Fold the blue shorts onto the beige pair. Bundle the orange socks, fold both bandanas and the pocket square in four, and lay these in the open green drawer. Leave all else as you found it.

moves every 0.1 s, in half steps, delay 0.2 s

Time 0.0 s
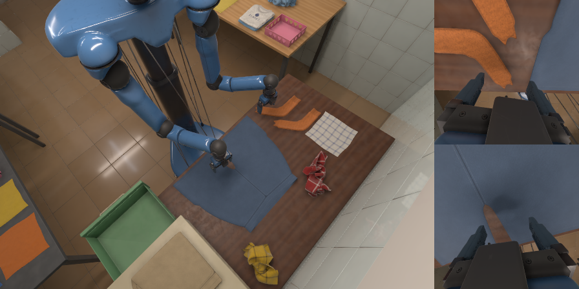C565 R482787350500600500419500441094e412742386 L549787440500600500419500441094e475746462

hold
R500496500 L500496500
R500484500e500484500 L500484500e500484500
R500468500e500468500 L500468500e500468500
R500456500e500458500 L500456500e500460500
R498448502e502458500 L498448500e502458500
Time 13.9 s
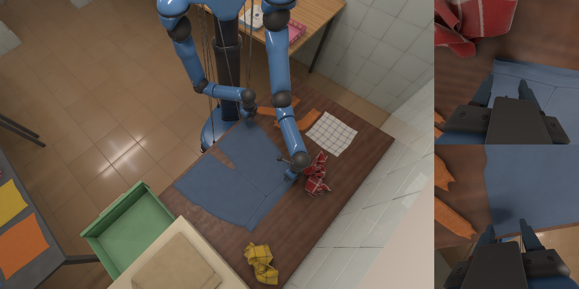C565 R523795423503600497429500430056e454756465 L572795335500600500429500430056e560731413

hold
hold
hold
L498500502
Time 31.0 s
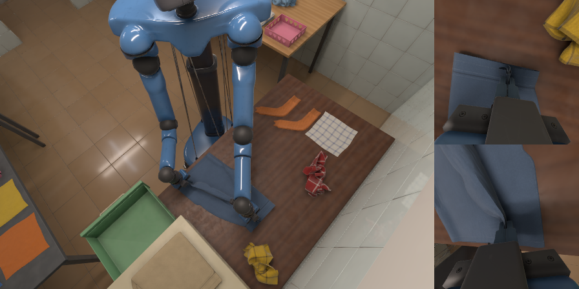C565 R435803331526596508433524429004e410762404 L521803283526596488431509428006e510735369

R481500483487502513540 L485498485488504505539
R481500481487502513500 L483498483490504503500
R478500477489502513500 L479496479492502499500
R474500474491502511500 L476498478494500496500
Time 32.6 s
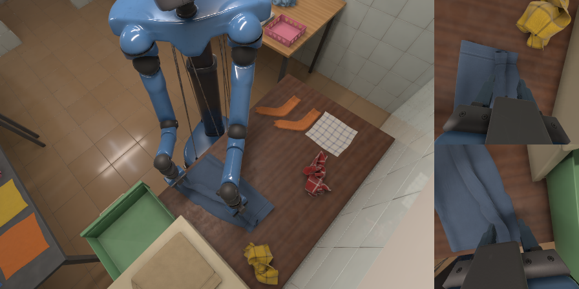C565 R436778320525593474429500430049e410762404 L506778288522595478429500430049e504743377

L500500502502500502500
hold
hold
R500498502 L500498500
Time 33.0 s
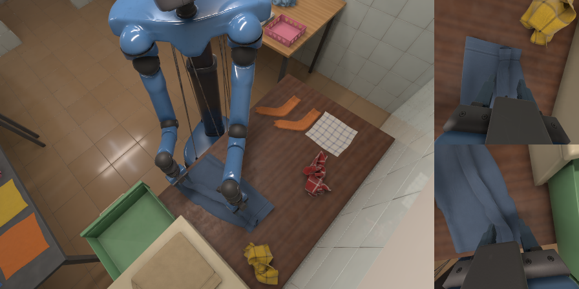C565 R437777320526593474429500430049e411762404 L506778289521596479429500430049e505743377

R500488502e500490500 L500488500e500490500
R500474500e500474500 L500472500e500474502
R500460500e500460500 L500460500e500462500
R500458502e500458500 L500458502e500458502
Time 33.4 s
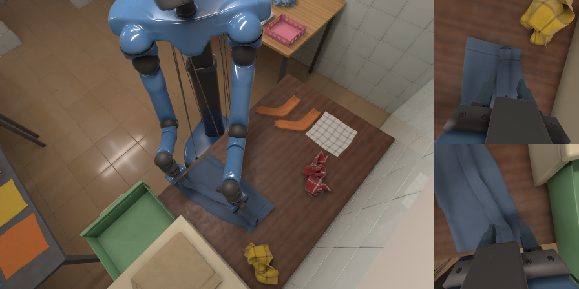C565 R437774320526593474429500430049e411760404 L506775289521596479429500430049e505740377

R500462502e500460502 L500464502e500462502
R500478500e500474502 L500478502e500476502
hold
hold
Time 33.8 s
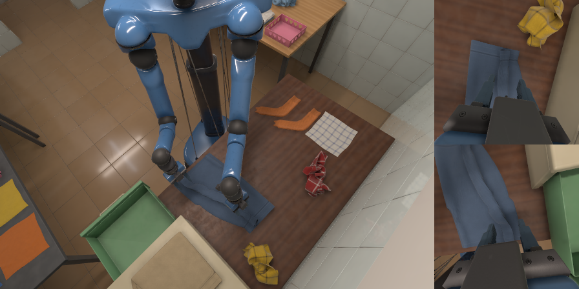C565 R437767320526593474429500430049e411752404 L506767289521596479429500430049e505732377

hold
hold
hold
R507502510500506500540 L505500510500506500540
R515508517502514500540 L513504517502514502540
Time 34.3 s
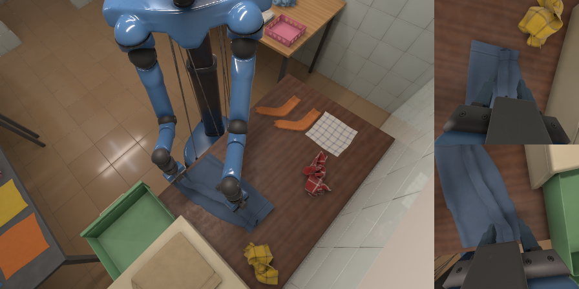C565 R437767320526593474429500430049e411752404 L506767289521596479429500430049e505733377

R524514526504520502540 L522508529504522502540
R530518532504524502540 L527512536506530502540
R535520536504528502540 L529514538506532504540
R533522538504528502500 L529512536506532504528
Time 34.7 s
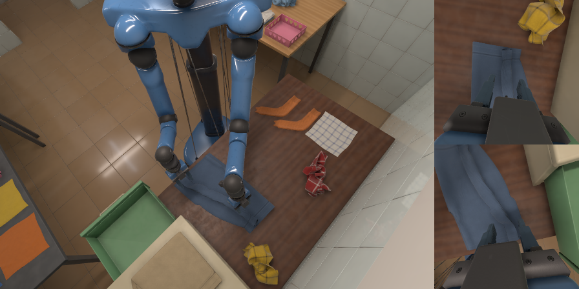C565 R440769324522594473421501438061e412753409 L509769293517596479420501440059e508737383

R533522536502528502500 L529514536508532503500
R531522536504528502500 L527516536508532503500
R531520536504528502500 L526518534506532504500
R533522536504528502500 L526518534506532502500
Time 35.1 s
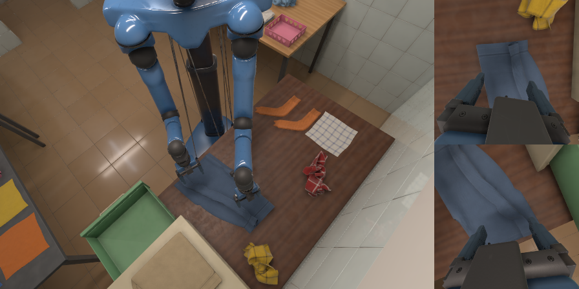C565 R448774332515595471410501457093e413755416 L515772301509598481408501461094e513742389

R533522536504526502500 L526518534506530502500
R531522536506526502500 L524518532508530503500
R529522536508528501500 L524518532508530501500
R528522534508530499500 L524518530506530500500
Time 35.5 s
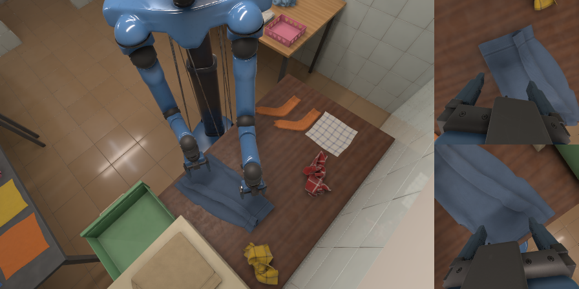C565 R455779340507596472403500477093e414756420 L521776309503599484401501484094e516745394

R528522534510532497500 L522520529506530500500
R529522536510532497500 L522520529506528498500
R529520536510530497500 L522520529506528498500
R529520536510530497500 L522520527506528498500
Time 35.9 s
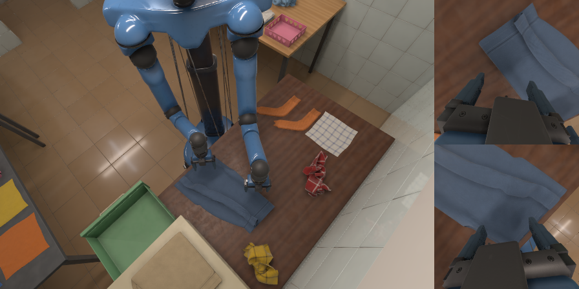C565 R461784347501597477400502500093e416756421 L526780315500599488400501508094e518747398

R530520534512530497500 L522522527506528498500
R528522534512530497500 L522524527506528498500
R528522534510530497500 L520524525506528498500
R528522534510530497500 L520524525506528498500
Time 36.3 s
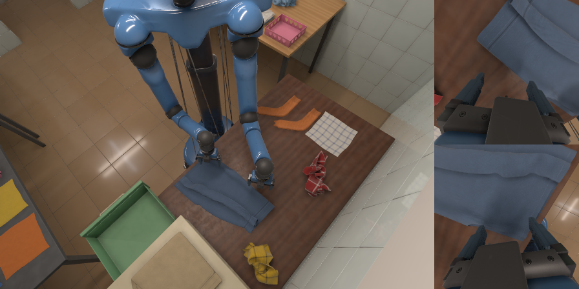C565 R468789355499599485403502524093e418755421 L531785321499600493404502529094e520749402

R528520534510532497500 L520526527506530498500
R528520534510530497500 L520526525506528500500
R522516529508524497500 L515520519504522500500
R515512519506518498500 L511514513504516498500
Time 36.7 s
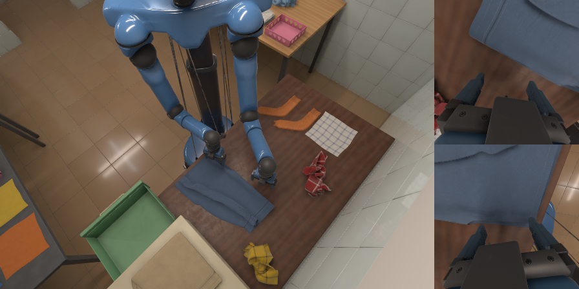C565 R474794362498600493411501546093e420755421 L536791327500600497413501550094e521750405

R507506510 L504508506502508498500
R502500504502502500500
L500498500500500500500
R500500500 L500498500
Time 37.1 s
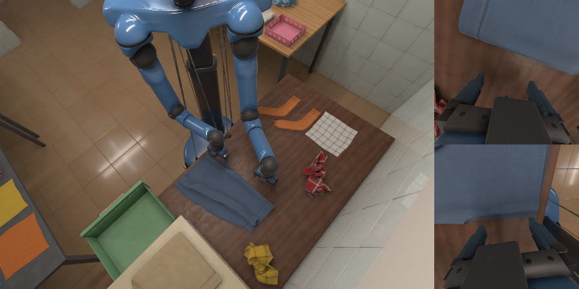C565 R477796366498600497417500555093e421755421 L538794329500600499419501558094e521751406

hold
hold
B502498500
B508491500
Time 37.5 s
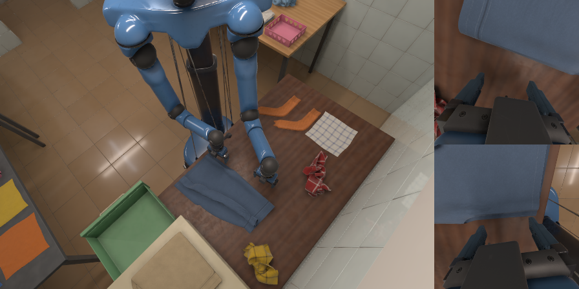C565 R477796366498600497417500555093e421755421 L538794329500600500419500558094e521751406

B516482499
B524474499
B529468499
B532465499
